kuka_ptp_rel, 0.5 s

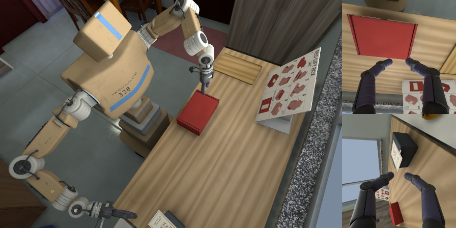R joints 91 93 -119 92 6 22 -101, 479 -517 113, 85 37 -37, -34 -15 -93, 22, tips 0 -20 146, 0 19 147. L joints 132 13 -121 82 -74 36 74, 463 192 212, 9 1 -100, -15 99 0, 29, tips 0 23 146, 0 -23 146. Torso joints 413. Base. Camera 653 -317 962, -32 33 -89, 83 54 -10

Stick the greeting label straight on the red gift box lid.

R: PTP_REL {A1 -13.36, A2 -12.56, A3 -7.32, A4 -12.34, A5 33.11, A6 -0.98, A7 11.47}
R: GRIP(22.7)
L: PTP_REL {A1 -0.04, A2 -0.14, A3 -0.06, A4 -0.19, A5 0.00, A6 0.07, A7 -0.07}
L: GRIP(29.6)
SET_base({forward 0.1, left 0.3, turn_left 0.01})
